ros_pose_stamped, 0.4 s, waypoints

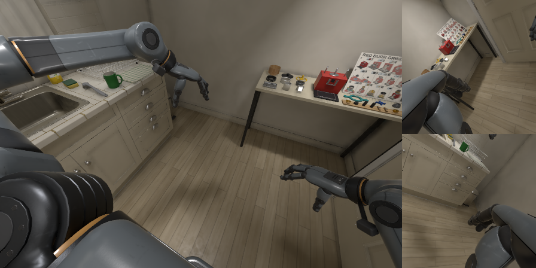R 470 -137 964, 5 13 -99, 50 85 14, 96, tips 17 -13 122, 29 106 123, 6 107 125, -18 108 121. L 516 294 1147, 2 -2 -100, -82 57 -3, 96, tips 16 12 122, 29 -104 124, 6 -107 125, -18 -107 121. Base. Head 29 45. Camera 123 39 1440, 62 34 -71, 48 -88 0
right_pose: {position: {x: 0.4698, y: -0.1369, z: 0.9635}, orientation: {x: 0.261, y: 0.963, z: 0.069, w: 0.009}}
right_gripper: {position: 0.0960}
right_thumb: {thumb_x: 0.0168, thumb_y: -0.0130, thumb_z: 0.1218}
right_index: {index_x: 0.0291, index_y: 0.1060, index_z: 0.1235}
right_middle: {middle_x: 0.0056, middle_y: 0.1070, middle_z: 0.1245}
right_ring: {ring_x: -0.0180, ring_y: 0.1076, ring_z: 0.1213}
left_pose: {position: {x: 0.5157, y: 0.2944, z: 1.1468}, orientation: {x: -0.462, y: 0.887, z: -0.013, w: 0.005}}
left_gripper: {position: 0.0960}
left_thumb: {thumb_x: 0.0165, thumb_y: 0.0123, thumb_z: 0.1218}
left_index: {index_x: 0.0289, index_y: -0.1044, index_z: 0.1241}
left_middle: {middle_x: 0.0056, middle_y: -0.1069, middle_z: 0.1249}
left_ring: {ring_x: -0.0180, ring_y: -0.1074, ring_z: 0.1214}
base: {forward: 0.0000, left: 0.0000, turn_left: 0.000}
head: {pan: 0.500, tilt: 0.781}

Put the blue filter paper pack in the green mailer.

right_pose: {position: {x: 0.4698, y: -0.1369, z: 0.9635}, orientation: {x: 0.261, y: 0.963, z: 0.069, w: 0.010}}
right_gripper: {position: 0.0952}
right_thumb: {thumb_x: 0.0167, thumb_y: -0.0130, thumb_z: 0.1216}
right_index: {index_x: 0.0294, index_y: 0.1057, index_z: 0.1235}
right_middle: {middle_x: 0.0056, middle_y: 0.1074, middle_z: 0.1244}
right_ring: {ring_x: -0.0184, ring_y: 0.1075, ring_z: 0.1214}
left_pose: {position: {x: 0.5142, y: 0.2944, z: 1.1471}, orientation: {x: -0.462, y: 0.887, z: -0.014, w: 0.006}}
left_thumb: {thumb_x: 0.0165, thumb_y: 0.0128, thumb_z: 0.1224}
left_index: {index_x: 0.0295, index_y: -0.1060, index_z: 0.1238}
left_middle: {middle_x: 0.0056, middle_y: -0.1071, middle_z: 0.1248}
left_ring: {ring_x: -0.0185, ring_y: -0.1073, ring_z: 0.1214}
base: {forward: 0.0010, left: 0.0000, turn_left: -0.055}
